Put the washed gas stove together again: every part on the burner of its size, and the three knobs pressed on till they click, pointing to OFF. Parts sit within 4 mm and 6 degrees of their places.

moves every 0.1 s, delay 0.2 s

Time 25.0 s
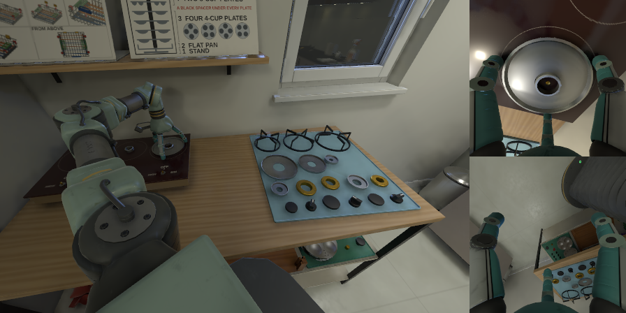C540 R612565218500600500437500577142t500418647i571541647m429541647e617531152 L422620410501600501412501548142t500585646i573458645m430459647e407555341 E550540

L534474494500502500500
L552477492500503500500t500501500i500499500m498499499
L571484490500506500500t500509494i508495493m491495493
L581490488500508500500t500511492i510494491m489494491
L587495487500511500500i509495492
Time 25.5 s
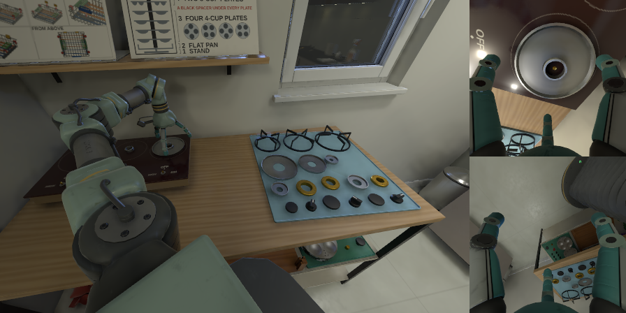C540 R612565218500600500437500577142t500418647i571541647m429541647e617531152 L429613410501600501413501549142t500587644i575457644m426457645e408554342 E550540

L588498486500513500500
L589501486500515500500t500502499
L590503486500517500500e544505527
L590504486500519500500e550504529
L591505486500521500500e555504528
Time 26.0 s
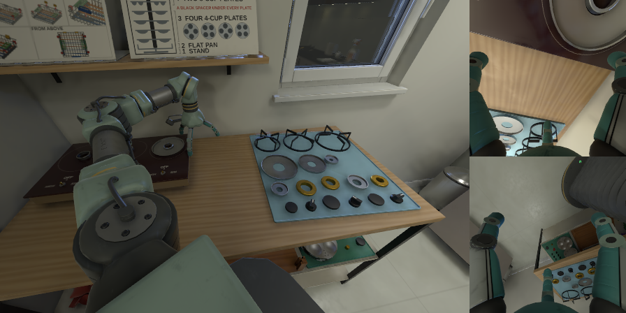C540 R612565218500600500437500577142t500418647i571541647m429541647e617531152 L460611405501600501420500560142t500598636i585451636m415451636e417556349 E550540

L591506486500521500500e560505526
L591506486500522500500e565505524
L590506486500521500500
L590506486500521500500
L590506486500520500500
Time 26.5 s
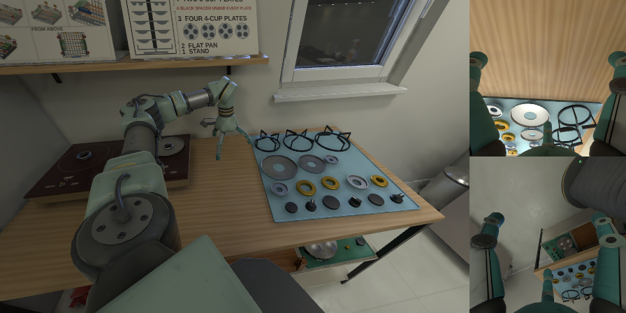C540 R612565218500600500437500577142t500418647i571541647m429541647e616531152 L494614401500600500438500579142t500599636i585451636m415451636e437558359 E550540

L589507486500520500500
L584510487500518500500
L578514487500517500500
L565518489500514500500
L552522491501512500500
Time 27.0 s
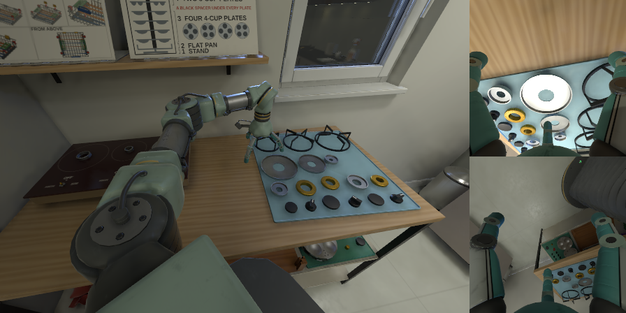C540 R611565217500600500437500577142t500418647i571541647m429541647e616531152 L528617396500600499461500592142t500599636i585451636m415451636e465559364 E550540

L536522494501509500500
L524520496501507499500
L513513497
L507508498500502499500
hold
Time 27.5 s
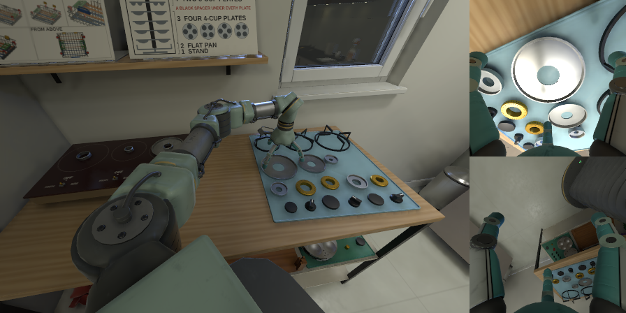C540 R611565217500600500437500577142t500418647i571541647m429541647e616531152 L547625393499600500476500597142t500599636i585451636m415451636e484563362 E550540

hold
L500499499
hold
hold
L499501499500505500500
L499506499500510500500
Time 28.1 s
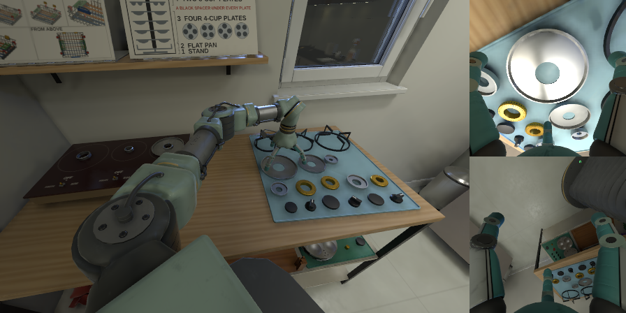C540 R611565217500600500437500577142t500418647i571541647m429541647e616531152 L550627393500600500478500597142t500599636i585451636m415451636e486564362 E550540

L498513499500511500500
L498520499
L498523499
L499523499t500495504i498501503m503502503
L499518499t500494504i497502503m504502503
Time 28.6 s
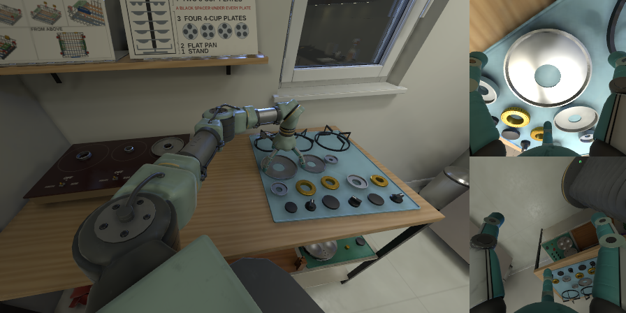C540 R611565217500600500437500577142t500418647i571541647m429541647e616531152 L549631393500600500487500599142t500599636i585451636m415451636e486566362 E550540

L499512499i497502503m504502503
Li497502502m503502502
Lt500491504i489507506m511506506
Lt500498501i496502502m502502502
Lt500493503i489506505m510506505
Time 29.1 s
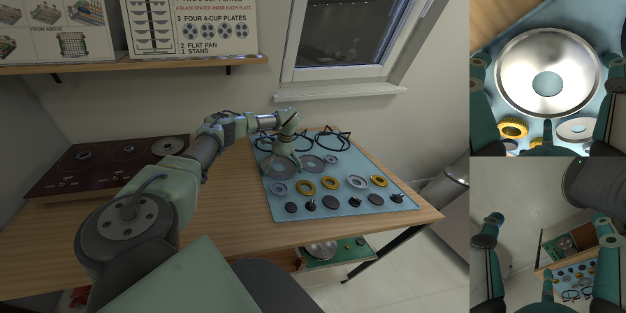C540 R611565217500600500437500577142t500418647i571541647m429541647e616531152 L549637393500600499488500599142t500593640i582453639m419453639e487570361 E550540

Lt500501500i499500501m501501501
Lt500490504i487508506m515508506
Lt500480506i474515508m527515508
Lt500477507i470518508m531517508
Li470517508m530517508
hold
hold
Lm529518508
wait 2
L499493499
L499484499
L499468500
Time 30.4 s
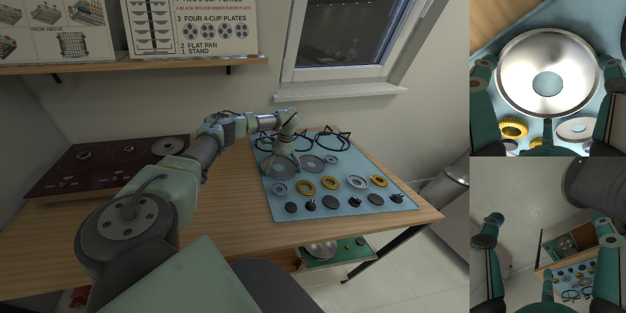C540 R611565217500600500437500577142t500418647i571541647m429541647e616531152 L549637393500600500488500599142t500587643i575457642m425457642e487570361 E550540

L497454501
L488447505
L476448512501498500500
R499499499 L457457523502495501500
L440467533503490502500
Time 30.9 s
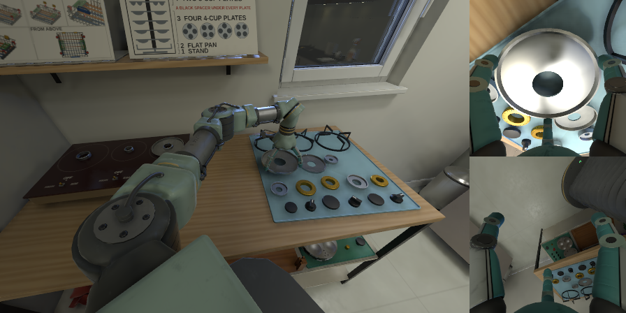C540 R611565217500600500437500577142t500418647i571541647m429541647e616531152 L549627393500600500488500599142t500587643i575457642m425457642e485564362 E550540

L427476540505486502500
L421482544506482502500
L418485545507480502500
L419486545507480502500
L425487542506483502500
